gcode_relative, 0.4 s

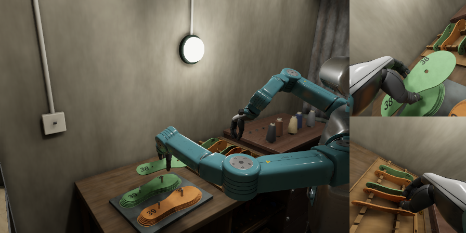R 493 -37 178, 3 11 -99, 80 -61 -4, 13, tips 15 32 124, 24 61 126, 7 61 125. L 669 281 130, 12 -22 -97, -81 54 -22, 57, tips 15 -9 124, 24 -83 125, 6 -79 125. Base. Camera 115 996 614, 55 -78 -30, -81 -58 0

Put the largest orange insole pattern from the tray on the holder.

T1 G91 G1 X-18.4 Y-32.0 Z-33.5 A-14.7 B-4.2 C16.3 S13.1
T2 G91 G1 X22.4 Y54.0 Z-40.6 A9.4 B6.3 C17.0 S42.1
